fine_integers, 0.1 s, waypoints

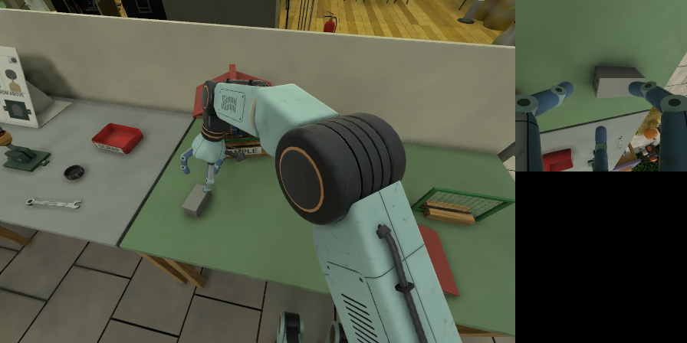R 403 461 86, -24 28 -93, -82 45 35, 83, tips 0 -50 146, 43 25 147, -43 25 146. Base. Camera 56 224 600, 61 12 -79, 19 -98 0
40302,46059,8602,15018,-26137,-5675,8331,0,-4985,14645,4288,2461,14679,-4308,2474,14638,0,0,0

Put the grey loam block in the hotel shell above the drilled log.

40121,46379,8534,17110,-24666,-5548,8391,0,-4991,14640,4315,2472,14681,-4368,2470,14639,19,26,-2
